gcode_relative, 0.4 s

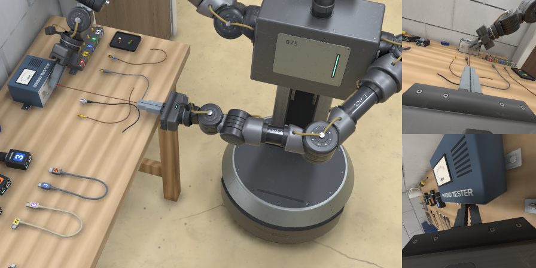R 412 -719 48, 66 -24 -71, -73 0 -68, 8. L 413 -439 46, 3 -100 -1, -100 -2 -1, 0. Camera 1408 39 1358, -58 -17 -80, -29 96 0

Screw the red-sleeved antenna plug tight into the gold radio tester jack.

T1 G91 G1 X-0.7 Y1.1 Z0.1 A-0.1 B1.0 C-0.1 S17.6
T2 G91 G1 X-0.1 Y0.0 Z0.0 A0.0 B0.0 C0.0 S3.2
